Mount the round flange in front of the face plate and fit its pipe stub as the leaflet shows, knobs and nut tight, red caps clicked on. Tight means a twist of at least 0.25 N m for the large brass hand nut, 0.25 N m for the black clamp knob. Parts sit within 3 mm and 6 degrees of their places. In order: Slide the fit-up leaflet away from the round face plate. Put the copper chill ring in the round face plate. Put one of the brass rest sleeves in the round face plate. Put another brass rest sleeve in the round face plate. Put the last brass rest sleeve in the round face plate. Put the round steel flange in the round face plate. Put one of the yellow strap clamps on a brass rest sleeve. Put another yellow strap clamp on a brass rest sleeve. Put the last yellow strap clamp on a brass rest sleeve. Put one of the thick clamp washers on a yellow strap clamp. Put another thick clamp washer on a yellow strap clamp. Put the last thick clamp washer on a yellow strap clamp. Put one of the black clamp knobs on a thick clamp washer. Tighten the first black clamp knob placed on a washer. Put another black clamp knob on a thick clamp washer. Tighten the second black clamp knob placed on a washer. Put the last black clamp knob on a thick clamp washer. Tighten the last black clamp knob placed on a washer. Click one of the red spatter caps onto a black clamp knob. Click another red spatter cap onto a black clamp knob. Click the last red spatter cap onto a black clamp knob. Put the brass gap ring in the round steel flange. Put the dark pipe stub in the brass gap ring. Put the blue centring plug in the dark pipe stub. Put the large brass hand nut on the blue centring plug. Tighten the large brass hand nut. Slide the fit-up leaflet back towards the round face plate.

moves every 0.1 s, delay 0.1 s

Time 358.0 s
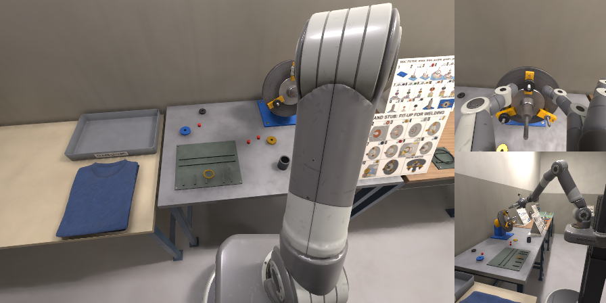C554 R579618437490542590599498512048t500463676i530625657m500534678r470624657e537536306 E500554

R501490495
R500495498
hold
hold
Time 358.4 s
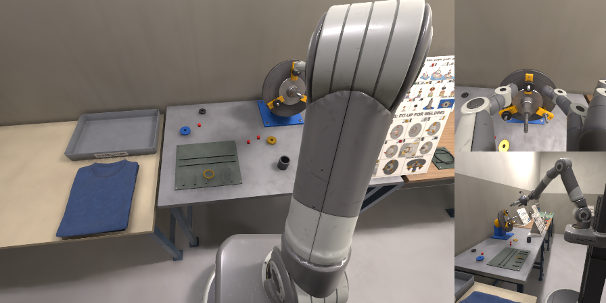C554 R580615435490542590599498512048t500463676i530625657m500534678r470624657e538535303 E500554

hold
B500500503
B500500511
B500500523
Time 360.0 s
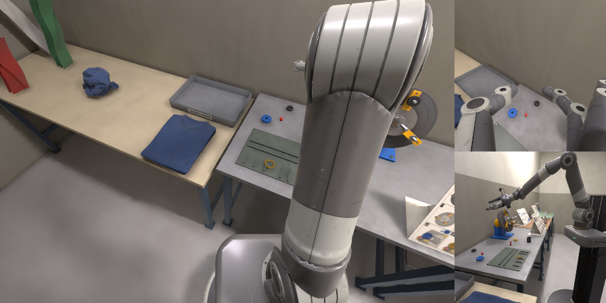C554 R579615435490542590599498512048t500463676i530625657m500534678r470624657e537535303 E500554

B500500551
R501500500 B500500542
B500500531
R502500499 B500500519
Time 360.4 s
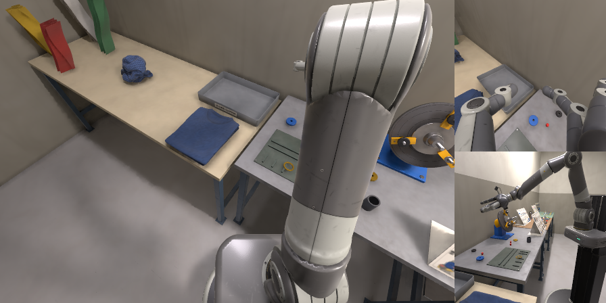C554 R579615435490542590599498512048t500463676i530625657m500534678r470624657e538535303 E500554

hold
R502500499 B506500492
B515500476
R502501503 B525499460
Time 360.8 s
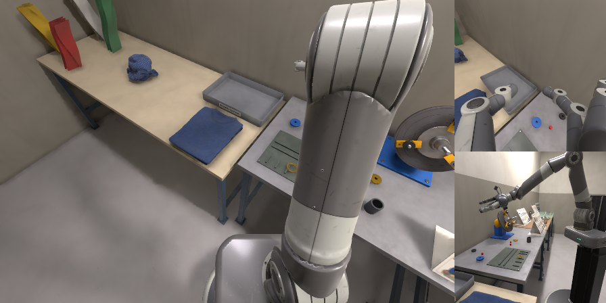C554 R580614435490542590599498512048t500463676i530625657m500534678r470624657e538535304 E500554

R502502503499500501500 B533498447
R503500500 B539498439
R502500500 B542498435
B544497432
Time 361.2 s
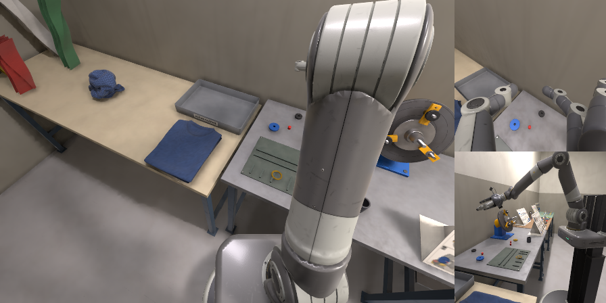C554 R580614435490542590599499512048t500463676i530625657m500534678r470624657e538535303 E500554

B542497434
B537498443
B530499455
B521499468
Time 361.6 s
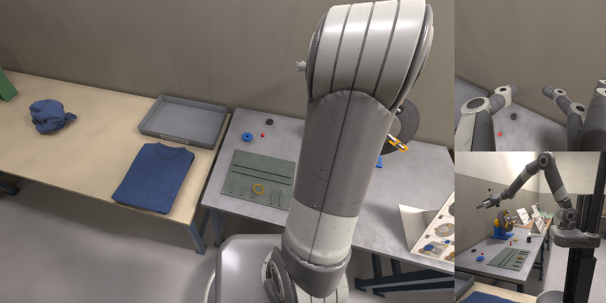C554 R580615435489543590599499512048t500463676i530625657m500534678r470624657e538535303 E500554

R498499499 B511499483
hold
R498498498
hold
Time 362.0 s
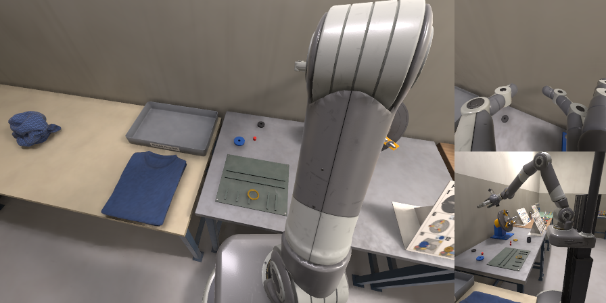C554 R580615435489542590599499512048t500463676i530625657m500535678r470624657e538535304 E500554

R500501501
hold
hold
hold
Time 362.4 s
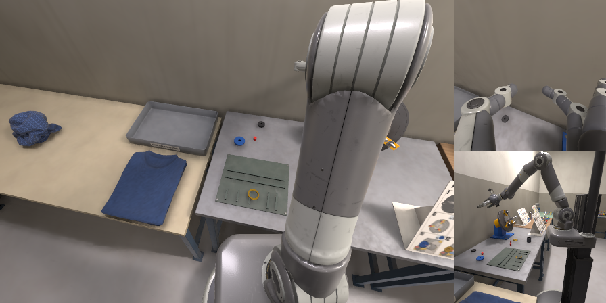C554 R580615435490542590599499512048t500463676i530625657m500535678r470624657e538535303 E500554

hold
R499500495499500501500t500498500m500502500 B500500500
R498502491498501502500
R494510493495503505500
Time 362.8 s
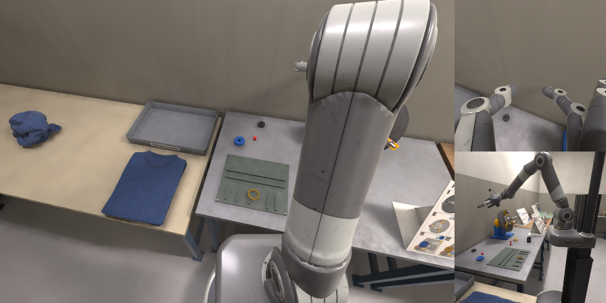C554 R579615433490543589599500511050t500462676i530625657m500536678r470624657e538534302 E500554

R489522498491505508500
R484532503486507510500
R482538504483509513500
R484537504483511513500e484512520
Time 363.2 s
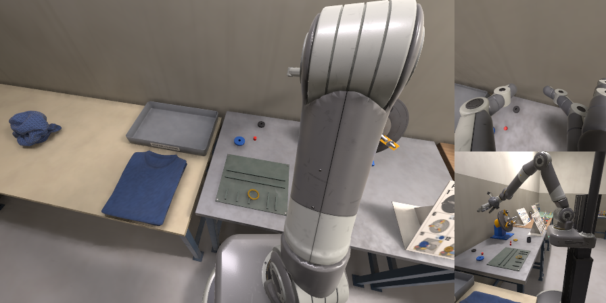C554 R573628433490558581598518499052t500461676i530625657m500536678r470624657e535536306 E500554

R485534504483512512500e474516524
R484532505483513511500e468521526
R484532504483514510500e469524527
R486531504483514510500e472526527
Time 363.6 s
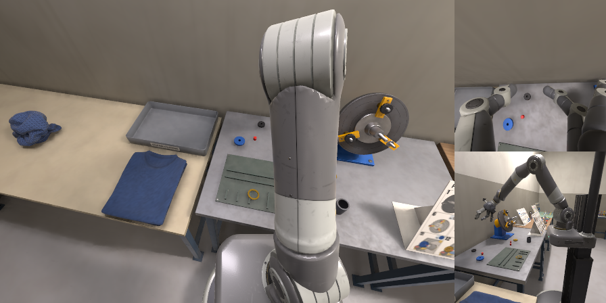C554 R566644434493576565591531474052t500461676i530625657m500536678r470624657e523545317 E500554

R486532504482516510500
R484536505480519509500
R482538507479520508500
R482541509479522507500
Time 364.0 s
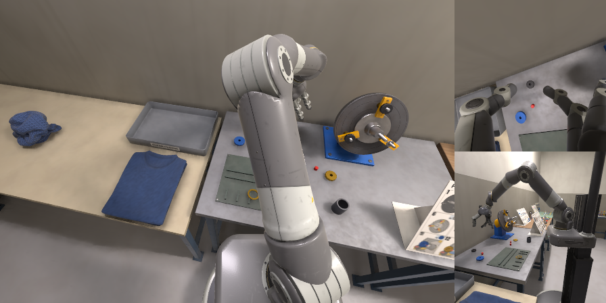C554 R559660436496591541575530441052t500461676i530625657m500536678r470624657e511561331 E500554

R482544510479523506500
R481546511480521504500
R483545512482519502500
R484545511486516501500
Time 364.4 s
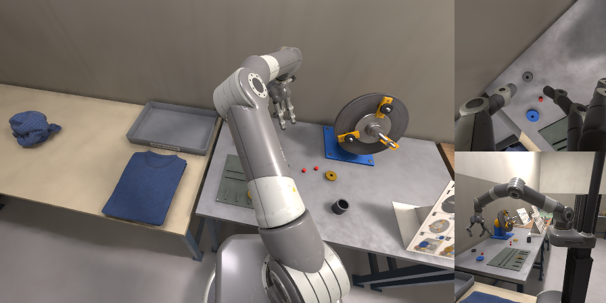C554 R551680440499599512549511413052t500461676i530625657m500536678r470624657e510587346 E500554

R487543510490512500500
R491536508494507500500
R495529505497503500500
R498519502499501501500
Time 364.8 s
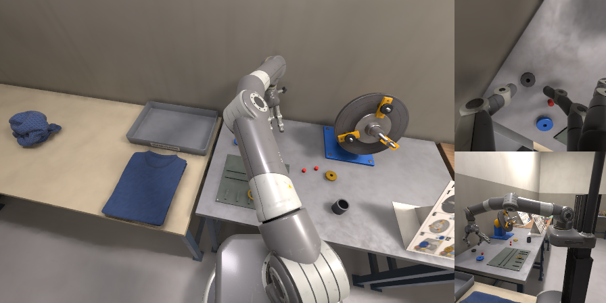C554 R547696443501600500537500407052t500461676i530625657m500536678r470624657e514605352 E500554

R500511501
R500505500
hold
hold
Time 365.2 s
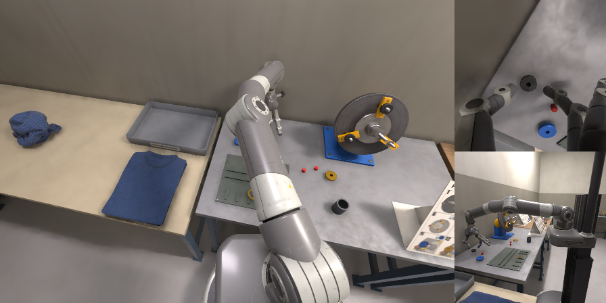C554 R547700443500600500537500407052t500461676i530625657m500536678r470624657e515606353 E500554

hold
hold
R500508501
R500516501
R501518500
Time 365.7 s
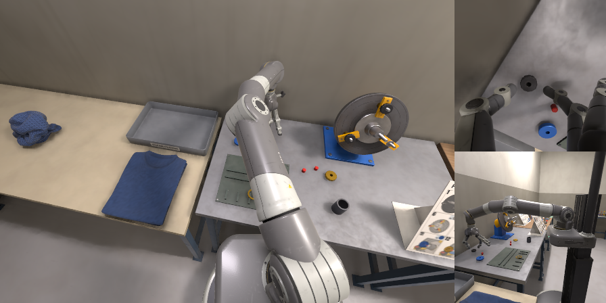C554 R547701444500600500537500407052t500461676i530625657m500536678r470624657e515607353 E500554

R501513500
R500506500
hold
hold
